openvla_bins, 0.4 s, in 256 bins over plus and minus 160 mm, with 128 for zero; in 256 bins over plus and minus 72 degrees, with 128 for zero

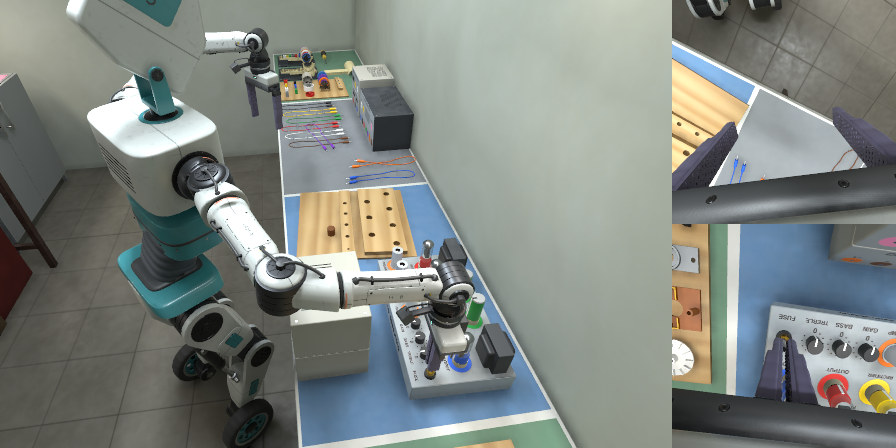R 211 301 892, 2 76 65, -11 -64 76, 5. L -240 -365 1425, 1 77 64, -69 -46 56, 128. Base. Camera 916, -1 -77 -64

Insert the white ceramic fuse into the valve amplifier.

128 131 131 128 128 128 0 128 128 128 128 128 128 255 128 128 128
